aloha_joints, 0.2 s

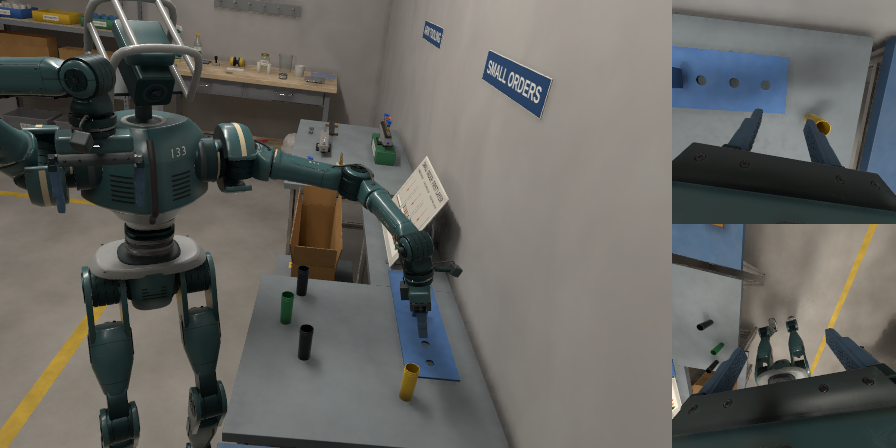R joints 142 28 -110 90 -45 97 -122, 401 -113 1301, 0 0 -100, 0 -100 0, 110. L joints 77 66 -81 70 -107 76 -119, 522 548 976, 16 21 -97, 82 -57 1, 58. Torso joints 462. Base. Camera 1250 -125 1685, -78 43 -44, 43 89 12
[1.336, 1.156, -1.422, 1.223, -1.860, 1.335, -2.073, 0.53, 2.481, 0.481, -1.921, 1.579, -0.786, 1.695, -2.137, 1.00, 0.462, 0.000, 0.000, 0.000]

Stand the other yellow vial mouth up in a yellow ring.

[1.335, 1.161, -1.422, 1.229, -1.859, 1.333, -2.071, 0.53, 2.482, 0.479, -1.920, 1.580, -0.785, 1.696, -2.134, 1.00, 0.462, 0.012, 0.001, -0.074]
